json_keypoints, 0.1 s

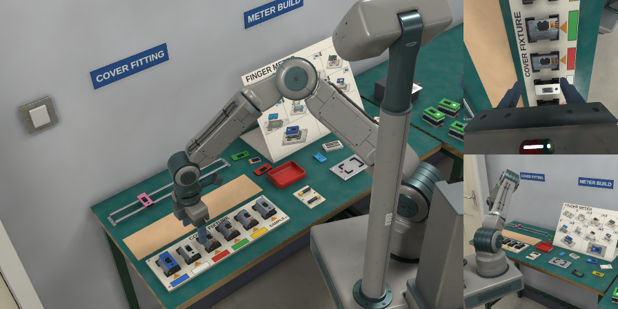R 265 517 72, 1 1 -100, -92 -39 -1, 74. Base. Camera -796 545 1174, 77 -11 -63, -21 -98 -8
{"arm": {"points": [263.5, 516.4, 192.0, 307.7, 535.4, 72.4, 221.4, 498.7, 71.5]}, "base": [0.0, 0.0, 0.000]}

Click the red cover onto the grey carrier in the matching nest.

{"arm": {"points": [313.3, 469.5, 196.4, 340.2, 481.0, 76.6, 288.2, 458.2, 76.2]}}
